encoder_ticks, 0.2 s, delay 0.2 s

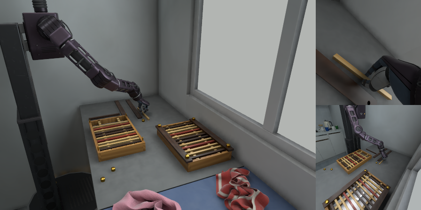R joints 34 20 -59 57 16 -47 56, 537 -137 16, -11 2 -99, 98 -15 -11, 1, tips 12 29 104, 14 48 105, 6 37 57, -8 34 51, -17 33 46. Torso joints 850. Base. Camera -52 -1330 614, 47 80 -38, 86 -51 -1
2439,2278,1373,2699,2227,1519,2685,1,12,29,104,14,48,105,6,37,57,-8,34,51,-17,33,46,850,0,0,2048

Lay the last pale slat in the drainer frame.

2439,2284,1374,2716,2229,1508,2686,0,14,40,100,15,37,101,6,37,55,-8,34,50,-17,32,46,850,0,0,2048
